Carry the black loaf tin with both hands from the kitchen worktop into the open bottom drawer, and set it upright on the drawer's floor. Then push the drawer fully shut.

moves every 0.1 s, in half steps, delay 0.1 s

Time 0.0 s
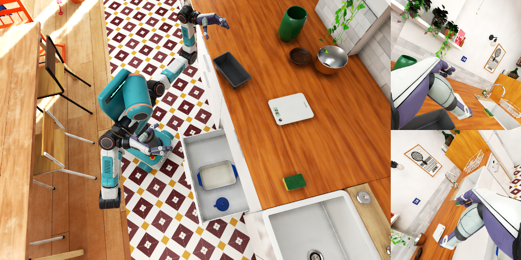C567 R455714337584508553552510415093t515490622i521603619m504605623r487605619l472601598e385769281 L518713482539519410411533468093t515510622i521397619m504395623r487394619l472399598e474796516

hold
R498494502 L498494502
R496480502e496482502 L496480502e502482498
R494462504e490466504 L494464502500500498500e500468498
R492450504500500498500e488456507 L492450502e498456500
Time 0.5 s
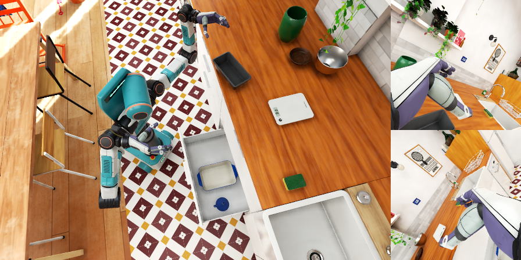C567 R454708337584508553553510416093t515490622i521603619m504605623r487605619l472601598e385765282 L518707482539518410411534468093t515510622i521397619m504395623r487394619l472399598e474792516

R496446500e494454508 L496446502e494448504
R502450498e494456508 L500448500e494450504
R500460500e494464506 L500460500e496462502
R500468500e492472504 L500470500e496472500
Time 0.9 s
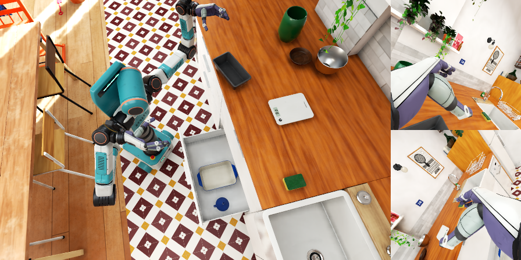C567 R454699337584508553553510416093t515490622i521603619m504605623r487605619l472601598e383755283 L517698482539518410411534469093t515510622i521397619m504395623r487394619l472399598e473781517

R502464498e492468504 L502466500e496466500
R500460498e492462504 L502458500e498458500
R500464498e490464504 L502462498e502462496
R504478498500500502500e488474503 L504478496500500502500e506476492
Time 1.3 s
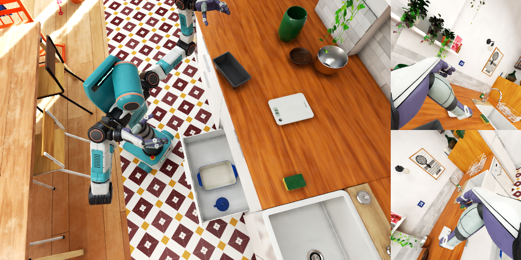C567 R455691337584508553553510416093t515490622i521603619m504605623r487605619l472601598e381748284 L518690482539518410411534469093t515510622i521397619m504395623r487394619l472399598e473773517

R504494498 Le508492492
hold
L500498500
hold
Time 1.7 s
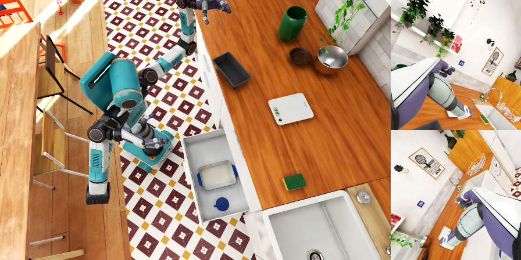C567 R455691337584509553552511416093t515490622i521603619m504605623r487605619l472601598e380747284 L519690481539519410411533469093t515510622i521397619m504395623r487394619l472399598e474772516

hold
R514504509510490508500
R531510521523478515500 L500500500
R548518536535466522500 L504506500502500502500
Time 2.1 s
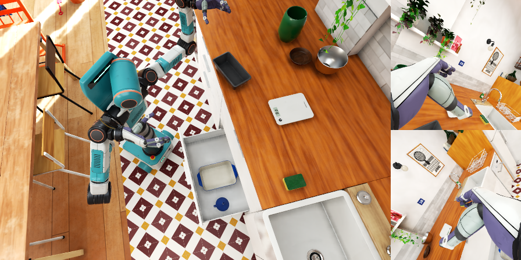C567 R458692339579508560558520421093t515490622i521603619m504605623r487605619l472601598e384747285 L518689482539519410411533469093t515510622i521397619m504395623r487394619l472399598e474772516

R558524547543456528500 L506510502506498506500
R567528559552452534500 L508516502508498510500
R571532567558452535500 L512522501511498512500
R572534573560456537500 L514528503511498512500
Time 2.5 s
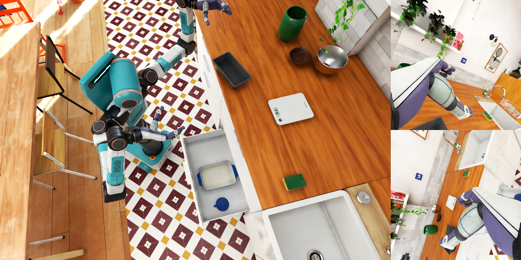C567 R472698352553496585569559459093t515490622i521603619m504605623r487605619l472602598e401754289 L520693482539526412410529469093t515510622i521397619m504395623r487394619l472399598e473771516

R570534575562460537500 L516530503513498513500
R568534575562464539500 L514532503515496513500
R570536575560468541500 L514532501515496513500
R570536577560472541500 L516534501513496513500
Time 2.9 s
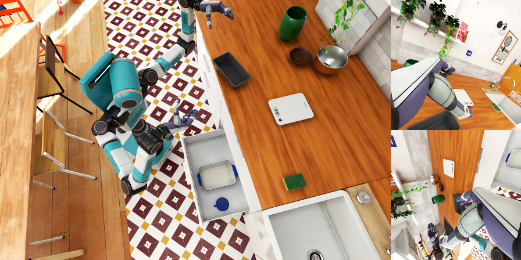C567 R486704369533468588551585512093t515490622i521603619m504605623r487605619l472602598e418765299 L524701482537539416408523470093t515510622i521397619m504395623r487394619l472399598e472771517

R570536577560476543500t500502500i500499501m500498500r500498500l500499501 L516534503513498513500t500498500i500501501m500502500r500502500l500501501
R568534577558482545500t500505500i500496501m500495500r500495500l500497502 L514536503513498513500t500495500i500504501m500505500r500505500l500503502
R566536579554484547500t500508500i500492502m500492500r500492500l500494503e540540550 L514536503515496513500t500492500i500508502m500508500r500508500l500506503
R564536579552488548500t500510500i500491503m500490500r500490500l500493504e526520535 L514536501515496513500t500490500i500509503m500510500r500510500l500507504
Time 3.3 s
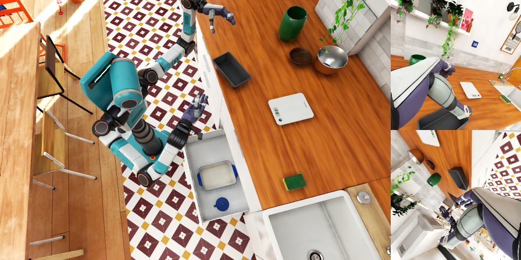C567 R502711386536443574516582555090t515495622i521599620m504600623r488600620l472598600e431777312 L527710483535551421406517470090t515505622i521401620m504400623r488400620l472402600e472771517

R564538577550492550500t500511500m500489500r500490500l501492504e526522539 L516536501513496515500t500489500m500511500r500511500l501508504
R562538577547494552500t500511500i500494502m500489500r500489500l501493503 L516536501513498515500t500489500i500506502m500511500r500511500l501507503
R560540579545496554500t500511500i500493501m500489500r500489500l501493503 L516538503515498513500t500489500i500507501m500511500r500511500l501507503
R556538579543498554500t500509500i500491501m500489500r500489500l500492503 L514538503515496513500t500491500i500509501m500511500r500511500l500508503
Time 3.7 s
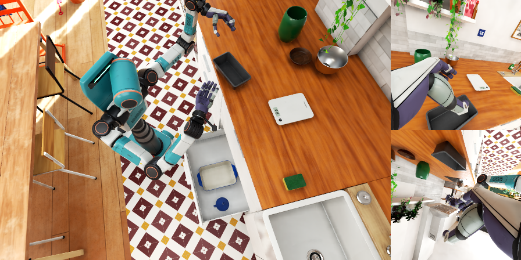C567 R517720402557438553485556581065t515508622i521590623m504587623r488587620l472589604e437782322 L531718484530562428405510469065t515492622i521410623m504413623r488413620l472411604e471771518

R552538576539500552500t500507500i500489501m500495500r500495500l500491503 L514538501513496513500t500493500i500511501m500505500r500504500l500509503
R548536574537502552500t500505500i500494500m500495500r500496500l500496501 L516538501513496513500t500495500i500506500m500505500r500504500l500504501
R544536574535504554500t500504500i500497500m500497500r500497500l500496501e519460519 L516538501513496513500t500496500i500503500m500503500r500503500l500504501
R537534572533504555500t500498500i500499500m500497500e516420503 L514536501513496513500t500502500
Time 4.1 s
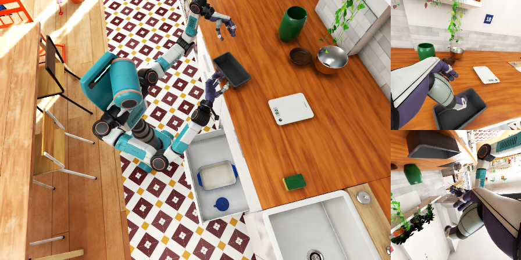C567 R529729418580453536470521593049t515516622i521581623m504579623r488580620l472581606e442780331 L535727484525571435406503467049t515484622i521419623m504421623r488420620l472419606e471771518

R535534566531506555500t500500499i500497500 L514536501515498513500t500500499i500503500
R535534560529508555500i500502500 L514538503515498513500i500499500
R531534557527510553500t500508499i500497500m500497500 L514538503513496513500t500492499i500503500m500503500
R526532551527512553500t500499501i500501500m500499500 L514536501513496513500t500501501i500499500m500501500
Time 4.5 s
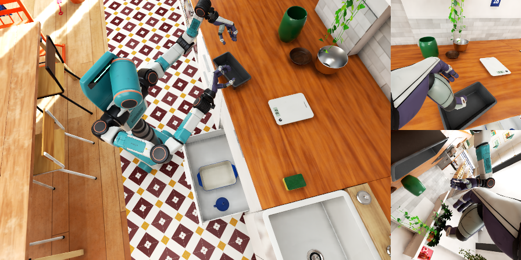C567 R537737432595482524474487596047t515517621i521580623m504577623r488578620l472579607e446759335 L538736485519580443407497464047t515483621i521420623m504423623r488422620l472421607e471771518

R522530545525514553500t500500501i500498500 L514534501513496513500t500502501i500499500
R518530541525514553500t500499500i500502500e501414554 L516536501515496513500t501491498i500505499m500502499e498494502
R514528537522514551500t501513497i500495499m500497499e499428556 L516536501515496513500t500499500i500499500m500499500e494488506
R510528532522516551500t500501500i500502500m500501500e497442554 L514534501513496513500i500502500
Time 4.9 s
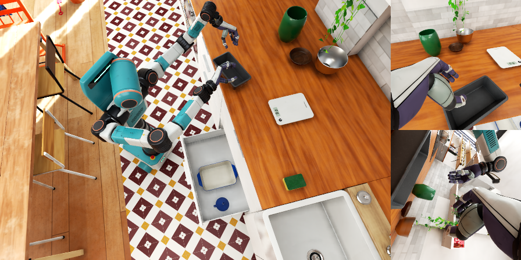C567 R542746440598517514494462592043t515520622i521579623m504576623r488578620l472579607e446741347 L541745486512587452408491461039t516478621i521423623m504424623r488422620l472421607e470769519

R505526528522518551500i500499500e496456550 L512532501513496513500
R503528524524516551500t499494501e498466548 L512530501513496513500
R501526522524516551500e494472540 L514530501513496513500
R495526518524516551500i500499500e496478536 L514530501515496513500
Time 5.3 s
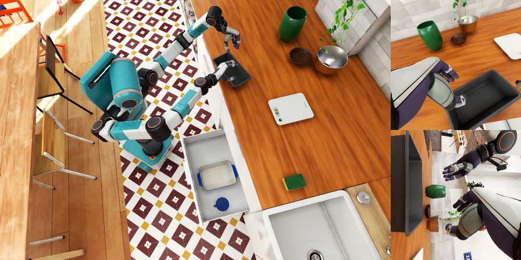C567 R542753445586551508522449583045t515518622i521578623m504577623r488578620l472579607e446733357 L544752487503592461411485457044t515482622i521423623m504423623r488422620l472421607e469764520

R493524516527514553500t500499500e499492528 L512528501515496511500
R491522514529514553500e507512520 L512526499513498511500
R491522512530512551500e512532509 L514526499513498513500
R491518512530510547500e512534507 L512522501513496511500
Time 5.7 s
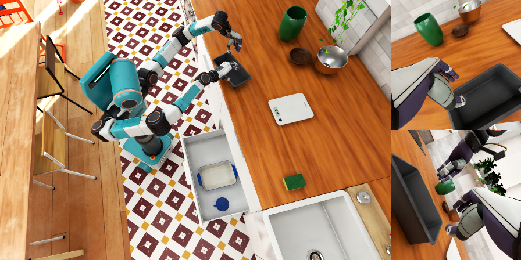C567 R540759449562577514550448569045t515518622i521578623m504578623r488578620l472579607e447735362 L546758487495596471413481454045t515482622i521423623m504423623r488422620l472421607e467755521

R492512508530508541500e508524506 L508516500510496510500
R494506506528506533500e504516502 L506512500508498508500
R498504504523504525500 L506510500508498508500
R500500502519504517500 L504506500506498506500
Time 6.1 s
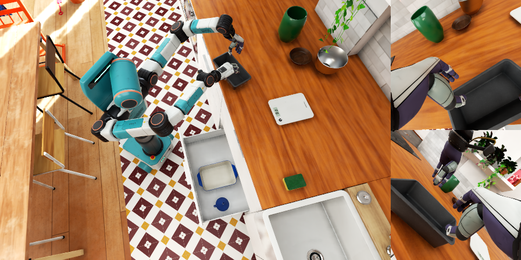C567 R538762451541587528567450556045t515518622i521578623m504578623r488578620l472579607e448740363 L548762487489597478416479450045t515482622i521423623m504423623r488422620l472421607e466746520

R500498500513502511500 L502502502
L500500502
R500500500502500502500 L500500500500500500500
hold
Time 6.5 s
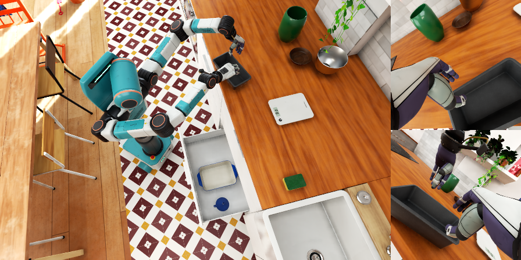C567 R538762451537587533570451552045t515518622i521578623m504578623r488578620l472579607e449742362 L549763488488597479416479450045t515482622i521423623m504423623r488422620l472421607e466745519

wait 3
L498498500
hold
hold
R498510500e498498496 L500510502500502498500
R498524498502502500500e498500490 L502524506498502496500
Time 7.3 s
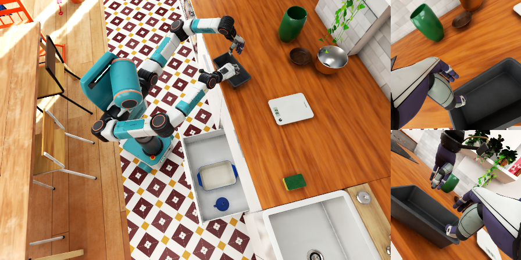C567 R538763451537587533570451552045t515518622i521578623m504578623r488578620l472579607e449742362 L548763488488597479416479450045t515482622i521423623m504423623r488422620l472421607e466746520

R498538498504504500500 L505538512498504494500
R498548498506504498500 L505548512498504494500
R498554500 L500552506498504494500
R502552500502502500500e508548492 L496550504498504496500
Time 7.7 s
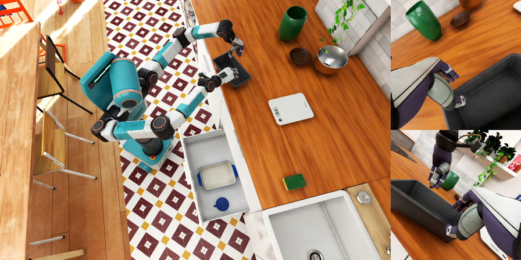C567 R538773451539585535571448548045t515518622i521578623m504578623r488578620l472579607e450745360 L549773490492597477414482453045t515482622i521423623m504423623r488422620l472421607e469767519

R504542500 L492542504
R502532502t500502500i500498500m500498500r500498500l500498500 L490532502t500498500i500502500m500502500r500502500l500502500
R502524502t500505500i500495500m500495500r500495500l500495501 L492524500t500495500i500506500m500505500r500505500l500505501
R502516500i500494500m500495500r500494500l500495501 L494516500m500505500r500505500l500505501
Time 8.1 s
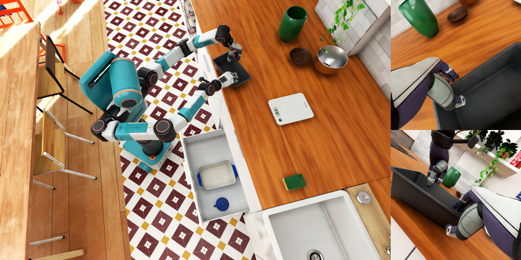C567 R539780451539585535571448548041t515519622i521576623m504576623r488576620l472577607e451752360 L548781490492597477413482454041t515480622i521425623m504425623r488424620l472423607e470780517

R500508500t500504500i500493500m500495500r500494500l500493501 L496508500t500495500i500506500m500505500r500506500l500507501e494506504
R500502500t500504500i500493500m500495500r500494500l500494500 Lt500496500i500506500m500505500r500506500l500506500
Rt500504500i500493500m500495500r500494500l500497500 L500498500t500496500i500506500m500505500r500506500l500503500
Rt500504500i500493500m500495500r500494500l500498500 Lt500496500i500506500m500505500r500506500l500502500
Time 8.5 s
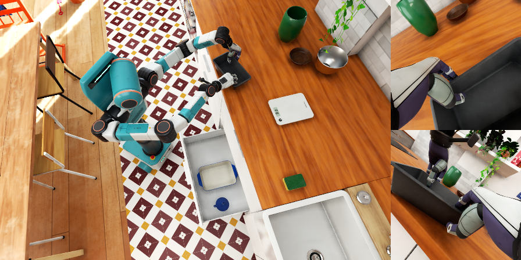C567 R539782451539585535571448548029t515524622i521567623m504569623r488569620l472570608e451754360 L548782490492597477413482454028t515475622i521433623m504431623r488431620l472430608e470780517

R498498500t500504500i500493499m500495500r500494500l500496500 Lt500495500i500506499m500505500r500506500l500504500
Rt500504500i500494499m500495500r500494500l500495500 Lt500495500i500506499m500505500r500506500l500505500
Rt500505500i500496499m500495500r500494500 Lt500495500m500505500r500506500
Rt500505500m500495500r500494500l500495500 Lt500495500m500505500r500506500l500505500
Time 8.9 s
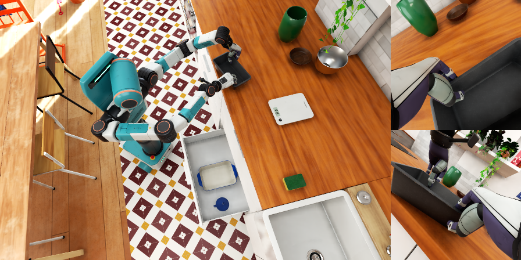C567 R539782451539585535571448548017t515529622i521560622m504563623r488561620l472566608e451754360 L548782490492597477413482454016t516469622i521440622m504437623r488439620l472434608e470780517

Rt500505500m500495500r500494500l500494500 Lt499495500m500505500r500506500l501506500
Rt500505500m500495500r500494500l501494500 Lt499495500i500501500m500505500r500506500l501506500
Rt500505500i500501501m500495500r500494500l501494499 Lt500495500m500505500r500506500l500506499
Rt500505500m500495500l500494499 Lt500495500m500505500l500506499
